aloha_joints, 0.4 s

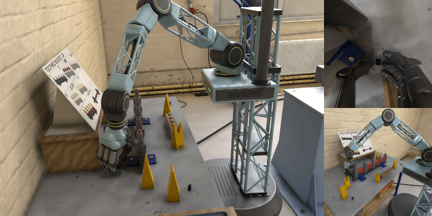R joints -28 54 27 88 -40 47 23, 609 513 28, 9 -8 -99, 63 77 0, 21, tips 0 -23 176, 30 21 178, 0 21 178, -30 21 178. Torso joints 462. Camera 425 1503 660, -1 -93 -37, -100 2 -4
[-0.484, 0.946, 0.472, 1.545, -0.706, 0.828, 0.407, 0.14, 0.000, -0.023, 0.176, 0.030, 0.021, 0.178, 0.000, 0.021, 0.178, -0.030, 0.021, 0.178, 0.462]

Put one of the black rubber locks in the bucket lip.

[-0.484, 0.945, 0.472, 1.545, -0.706, 0.828, 0.406, 0.04, 0.000, -0.015, 0.176, 0.030, 0.013, 0.178, 0.000, 0.013, 0.178, -0.030, 0.012, 0.178, 0.462]
